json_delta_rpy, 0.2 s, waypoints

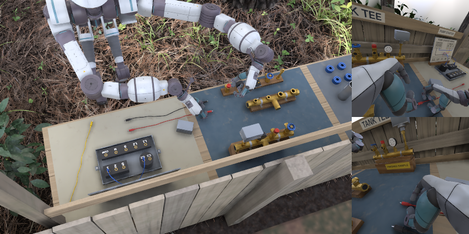R 774 490 18, -1 67 -74, 100 0 -1, 9, tips 24 37 133, 26 78 135, 9 55 92. L 779 625 200, -9 -66 -74, -99 14 0, 12, tips 24 -35 133, 26 -81 135, 9 -54 93. Base. Camera 1549 -33 1701, -41 18 -89, 29 96 6

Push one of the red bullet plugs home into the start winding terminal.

{"right": {"position": {"x": 5.4, "y": 12.5, "z": -13.0}, "rotation": {"roll": 0.0, "pitch": 0.0, "yaw": 0.4}, "grip": 0.04, "thumb": {"thumb_x": 1.0, "thumb_y": 4.0, "thumb_z": -2.0}, "index": {"index_x": 1.0, "index_y": -4.0, "index_z": -2.0}, "middle": {"middle_x": 0.0, "middle_y": 0.0, "middle_z": -3.0}}, "left": {"position": {"x": -0.1, "y": 0.1, "z": 0.0}, "grip": 0.11, "thumb": {"thumb_x": 0.1, "thumb_y": 0.4, "thumb_z": 0.1}, "index": {"index_x": 0.0, "index_y": -0.2, "index_z": 0.1}, "middle": {"middle_x": 0.0, "middle_y": -0.4, "middle_z": -0.4}}, "base": {"forward": 0.0, "left": -0.1, "turn_left": 0.0}}
